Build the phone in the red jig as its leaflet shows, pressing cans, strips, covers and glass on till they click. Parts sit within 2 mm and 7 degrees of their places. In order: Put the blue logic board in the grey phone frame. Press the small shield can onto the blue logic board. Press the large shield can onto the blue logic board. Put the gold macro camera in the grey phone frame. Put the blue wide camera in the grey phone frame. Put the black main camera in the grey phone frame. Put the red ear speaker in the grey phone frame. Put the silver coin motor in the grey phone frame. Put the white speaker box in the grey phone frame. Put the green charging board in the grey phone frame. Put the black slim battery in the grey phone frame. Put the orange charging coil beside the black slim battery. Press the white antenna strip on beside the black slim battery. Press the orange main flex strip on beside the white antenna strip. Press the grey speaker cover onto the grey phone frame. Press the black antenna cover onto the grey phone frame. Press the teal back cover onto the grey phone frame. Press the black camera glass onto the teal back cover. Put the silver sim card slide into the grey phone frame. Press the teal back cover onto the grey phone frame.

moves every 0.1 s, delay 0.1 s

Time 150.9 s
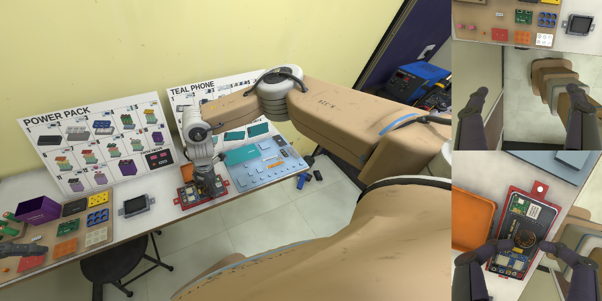C549 R484644323500600500571500430036t500474630i500526631e531549328 L396593254500600500586500551126t500575646i500426647e378501207 E470550

R500499500500473500500
R501499500500472500500
R501499500500472501500
R501498501500473501500
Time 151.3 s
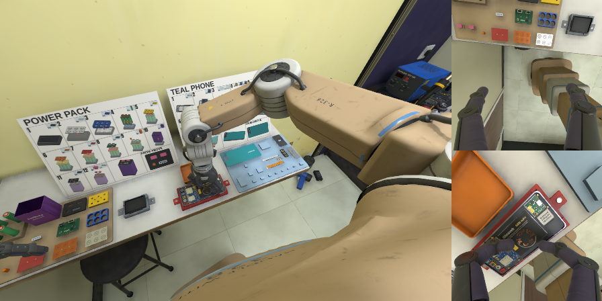C549 R484644323501600500594499465036t500474630i500526631e529546328 L396593254500600500586500551126t500575646i500426647e378501207 E470550

R501498501500472500500t500499500i500501500
R501499499500472500500
R500500500500473500500
R501499500500475500500
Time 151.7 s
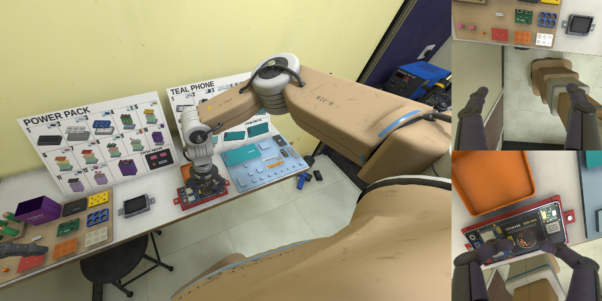C549 R484644324500600500600500507037t500473630i500526631e528544328 L396593254500600500586500551126t500575646i500426647e378501207 E470550

R501499500500477500500
R501499500500483500500
R501499500500490501500
hold
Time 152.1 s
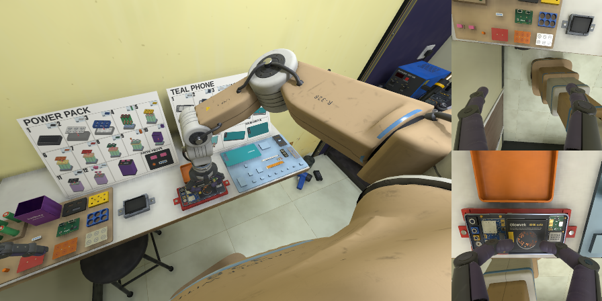C549 R483644324500600500593500537038t500473630i500527631e526542327 L396593254500600500586500551126t500575646i500426647e378501207 E470550

hold
R501499499500500500500
hold
Rt500501500i500499500
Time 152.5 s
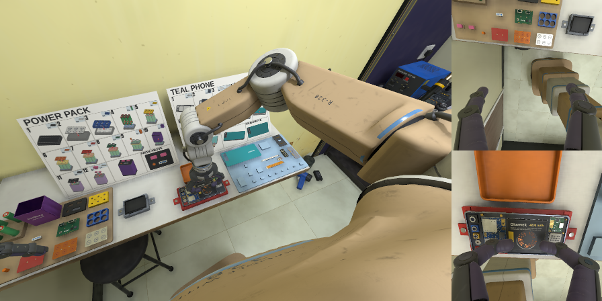C549 R483645324500600500592500539038t500473630i500527631e527542327 L396593254500600500586500551126t500575646i500426647e378501207 E470550

R502503500
R503506500
R502506500
R501504500
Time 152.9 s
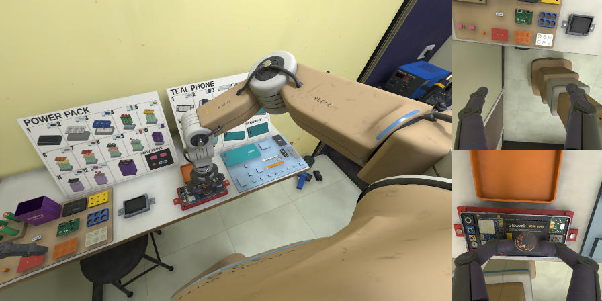C549 R484647324500600500592500539036t500473630i500526631e527543327 L396593254500600500586500551126t500575646i500426647e378501207 E470550

hold
hold
Rt500504500i500495500
hold
Rt500504500
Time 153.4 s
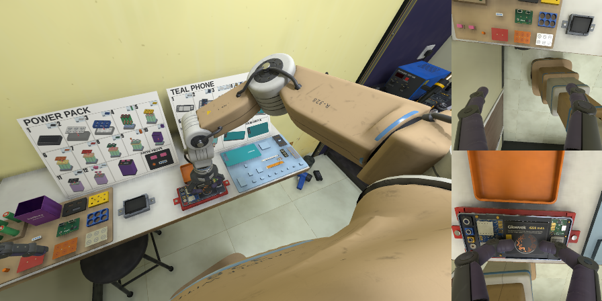C549 R484647324500600500592500539034t500474630i500525630e526544327 L395593254500600500586500551126t500575646i500426647e378501207 E470550

Rt500503500i500495500
Rt500499500i500498500
Ri500498499
hold
Rt500501499i500498499
R502499498
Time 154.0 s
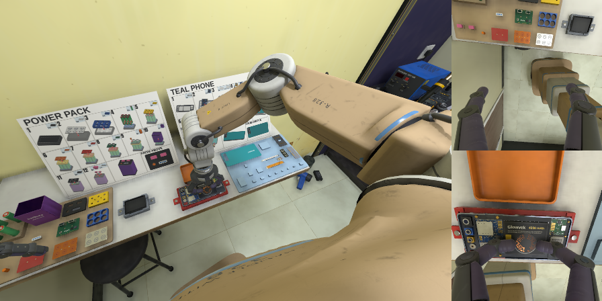C549 R484648324500600500592500539029t500476630i500521630e526544327 L395593254500600500586500551126t500575646i500426647e378501207 E470550

R502499497
R502499497
hold
R502499498
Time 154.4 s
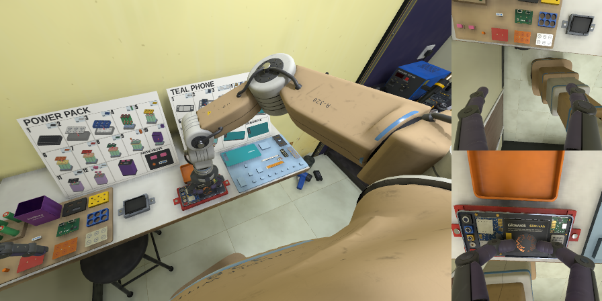C549 R484648323500600500592500539029t500476629i500521630e527544327 L396593254500600500586500551126t500575646i500426647e378501207 E470550

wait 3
Rt500501500i500499500
Rt500500501i500499500
Rt500498500i500502500
R501499500t500497500i500503500
Rt500497500
Rt500498500
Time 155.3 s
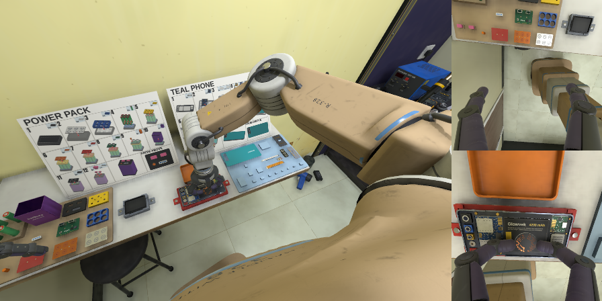C549 R484648323500600500592500539031t500474630i500522630e527544327 L395593254500600500586500551126t500575646i500426647e378501207 E470550

Ri500502500
Rt500499500
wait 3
R501493499
R502487500500501500500
